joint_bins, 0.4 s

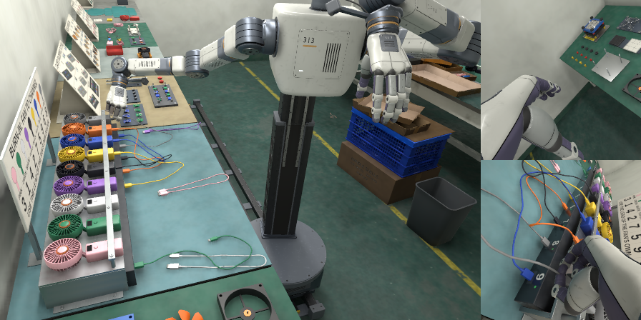R joints -52 30 89 52 95 -85 -123, -90 -746 92, 10 -33 -94, 96 28 0, 0, tips 19 40 105, 20 49 106, 7 45 63, -10 43 56, -22 42 51. L joints 104 12 -74 81 66 -97 64, 606 -12 498, 0 0 -100, -100 0 0, 96, tips 15 12 123, 21 -106 124, 4 -106 125, -13 -107 122, -28 -104 102. Torso joints 792. Base. Camera 1285 -321 791, -84 6 -54, 4 100 5

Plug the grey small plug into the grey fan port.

127 119 129 142 128 128 133 0 128 128 128 128 128 128 128 128 128 128 128 128 128 128 128 128 130 128 130 128 128 128 255 128 128 128 128 128 128 128 128 128 128 128 128 128 128 128 128 128 128 128
